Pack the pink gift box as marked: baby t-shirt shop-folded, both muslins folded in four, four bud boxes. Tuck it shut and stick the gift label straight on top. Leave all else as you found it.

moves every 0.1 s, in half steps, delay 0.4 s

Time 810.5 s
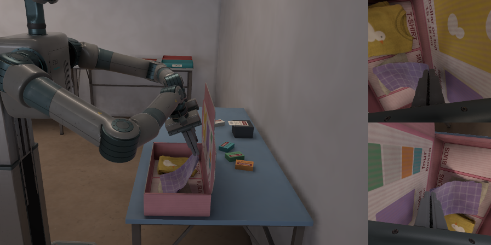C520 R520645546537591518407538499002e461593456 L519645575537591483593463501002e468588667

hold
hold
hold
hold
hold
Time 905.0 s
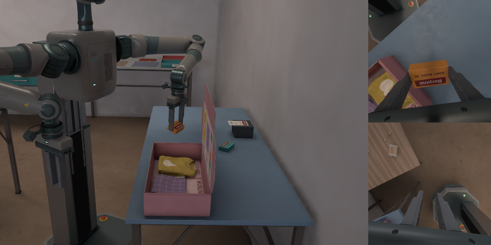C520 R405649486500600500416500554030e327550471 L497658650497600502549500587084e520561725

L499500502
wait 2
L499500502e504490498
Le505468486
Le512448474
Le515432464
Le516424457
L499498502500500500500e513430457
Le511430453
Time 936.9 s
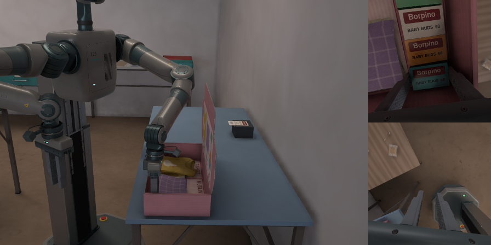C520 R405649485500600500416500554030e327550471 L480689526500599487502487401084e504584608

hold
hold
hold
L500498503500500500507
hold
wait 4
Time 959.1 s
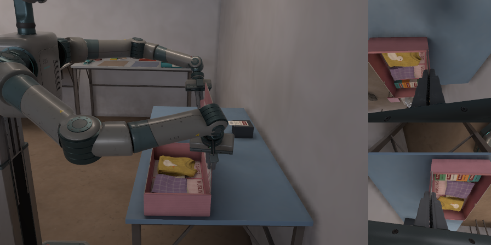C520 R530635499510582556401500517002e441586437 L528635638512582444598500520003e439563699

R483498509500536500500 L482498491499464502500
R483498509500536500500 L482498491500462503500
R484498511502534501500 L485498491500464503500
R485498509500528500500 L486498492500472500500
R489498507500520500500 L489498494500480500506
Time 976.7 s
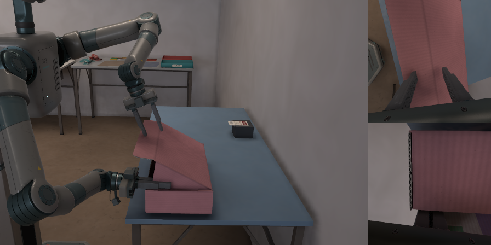C520 R496662513600501495505492600003e405634440 L476633567535594500594465501060e463530641

L512520504
L515528504
L518532506
L519534505e506520492
L522532504e506522492
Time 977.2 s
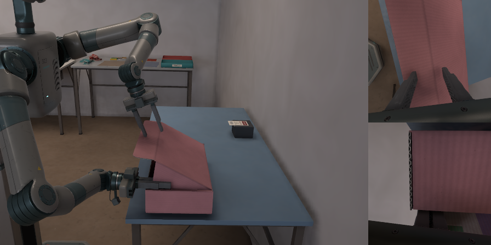C520 R496662513600501495505492600003e405634440 L476634567534594500594466501060e463531641

L523530503
R492492507501496498506 L526526502
L529524502
L533522503
R493494509503494500506 L532520502500498497500
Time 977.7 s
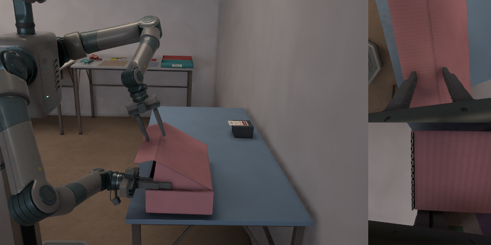C520 R496662513600501493507492599003e406634440 L478640568534594500594466501061e464534641

L530516500
R493494509502492497506 L523510500
hold
R493492509502492497506
hold
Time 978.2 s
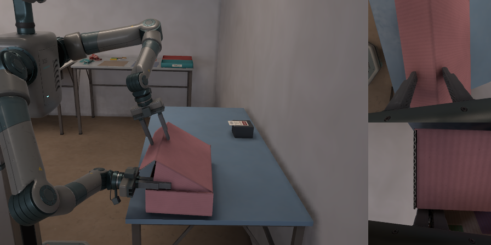C520 R496662512600502492508492599004e406634441 L483644568534594501594466501061e465538641

R493492509501494498506
hold
hold
hold
L503502500
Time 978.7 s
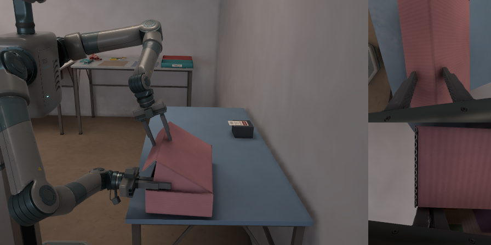C520 R496662512600501493507492599006e405634440 L485644568534594501594466501061e465538641

L500502500
L494500501
L490498500
R495494509 L484496501
L484494501
L484492501
L484492501
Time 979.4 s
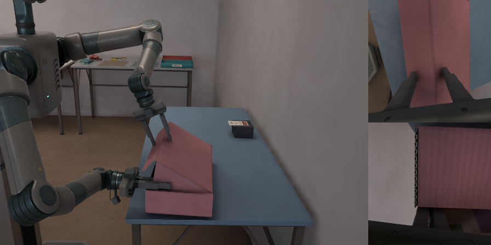C520 R496662512600501493508492599006e405634440 L485644568535594501594465501061e465538641

L484492501
R495494506501494498500 L486490502
R495494506 L486488502
L487488500
R495494506501496498506 L489490501
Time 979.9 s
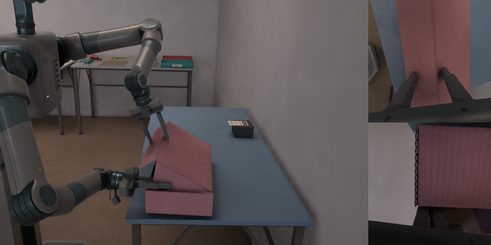C520 R496662513600501493507492599005e405634440 L482643568535594501594465501060e465537641

L492492501
hold
hold
hold
hold
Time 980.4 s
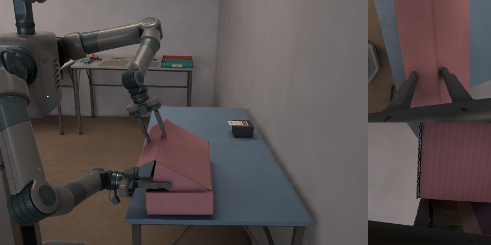C520 R496661513600501494506492599003e405634440 L479640568535594501594465502060e465536641

hold
R498496503
R498498503
R498500503
R498502503
R498504503
R498506503
R498508503
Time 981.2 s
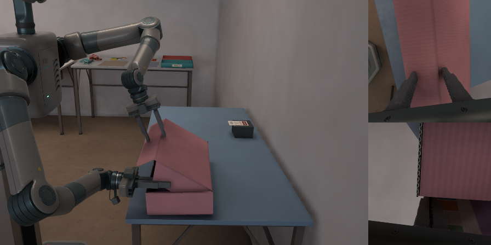C520 R496661513600501494506492599003e405634440 L479640568535594501594465502060e465535641

R495506504
R495504504
R495502504
hold
hold
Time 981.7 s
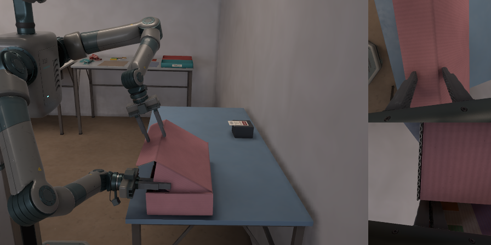C520 R496663513600501494506492600003e405634440 L479640568535594501594465502060e465535641

R498498503
hold
hold
hold
hold
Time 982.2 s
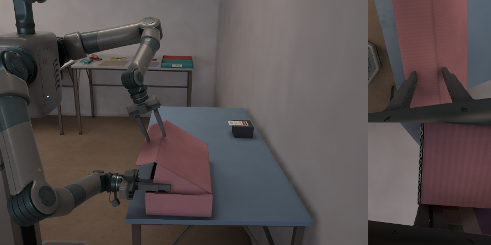C520 R496664513600501495506492600003e405635441 L479640568535594501594465502060e465535641

hold
R498496503501498498520
hold
hold
hold
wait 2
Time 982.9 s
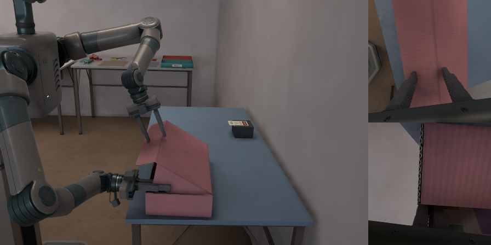C520 R496664513600501495505492600021e405635441 L479640568535594501594465502060e465535641

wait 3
R499498502
hold
hold
R490498503e504498501
R476498502500500500504e497498498
R453496499e485500491
R429496493e468502483
R411494481e456498471
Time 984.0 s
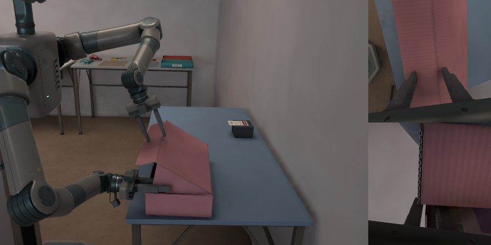C520 R496664513600501495505491600023e405634440 L479640568535594501594465502060e465535641

R405492469497500500505e449488461
R428490452488496509500e460460441
R462490438477492517500e474432426
R492488423469488524500e487408416
R507488416465488529505e492394415
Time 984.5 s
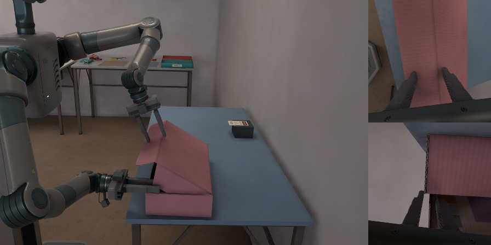C520 R484663512600501496505491600032e400634438 L479640568535594501594465502060e465535641

R515486415465488529500e494388419
R521486420464488530500
R527486432464488530500
R529486446464486530505
R530484468464484527500
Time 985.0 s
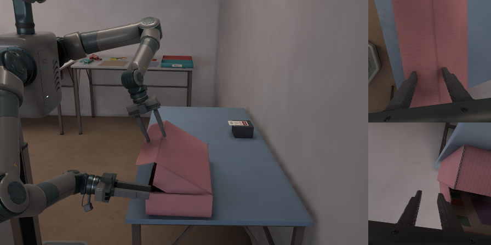C520 R479662497599515501498509600037e394621423 L479640568535594501594465502060e465535641

R532484482465480526503
R535482491466478524500
R536482493466478524503
R538482494464476523500
R538482494464476523503
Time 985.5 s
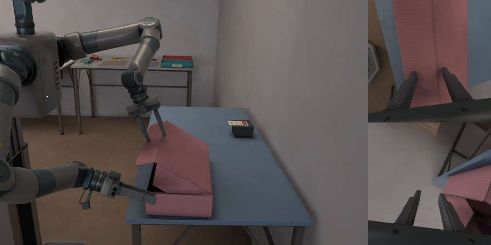C520 R485659485593535503484533593045e394601411 L479640568535594501594465502060e465535641

R539482492464476523500
R541480493466478524503
R541480493466478524500
R541482493466476524503e551454512
R541484493466476524500
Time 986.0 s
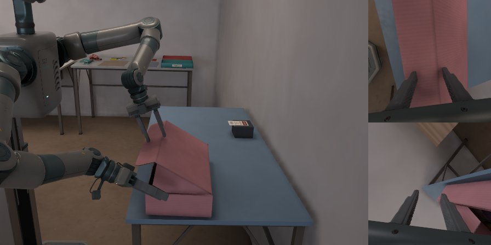C520 R493656483585552507463550578051e398590409 L479640568535594501594465502060e465535641

R541486493464476523503
R541488493464476523500
R541490493466474521503
R541490499468468518500
R545490504471466515503
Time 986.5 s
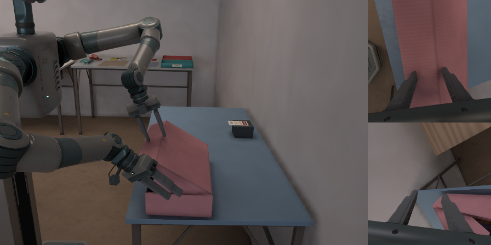C520 R502653481574567506442559556060e407581410 L479640568535594501594465502060e465535641

R547490514473462512500
R551490519473462512503
R552490528473462512500
R554490532473462512500e570464547
R555490537473462512500e574468555
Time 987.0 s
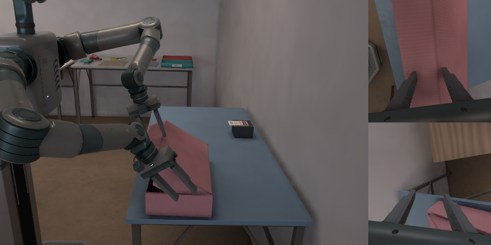C520 R511652481563578503425560528066e417574414 L479640568535594501594465502060e465535641

R554490542473462512505e573466556
R551492545475462513500 Le500498497
R550492546476462512503
R548492550474462510500
R545496550474460510503
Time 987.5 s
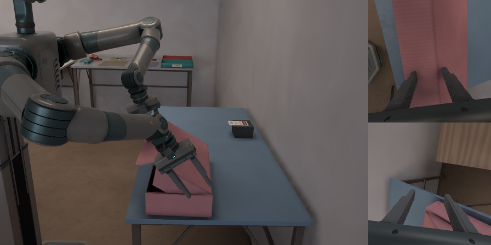C520 R522650486555584504417555495074e430567422 L479640568535594501594465502060e465535641

R541496552474460510500
R538496552476460512506
R533498556478458508500
R531500557484456508506
R531500562488454506500
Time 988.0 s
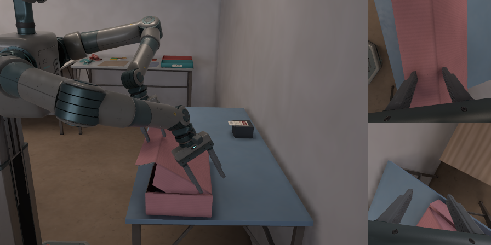C520 R533650496546589503418544462080e444561435 L479640568535594501594465502060e464535640

R531502567489454504505
R530504572489454504500
R530506576488454506506
R527506579488454506500
R523506581488454506506
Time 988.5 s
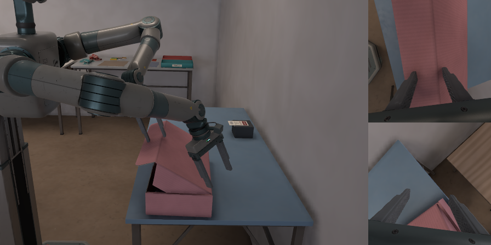C520 R540650507539592504432532434097e454559448 L479640568535594501594465502060e464535640

R521508584489454504500e537514587
R517510589491454505504
R514516597491458505500
R510524604491462505503
R507534609492466504500
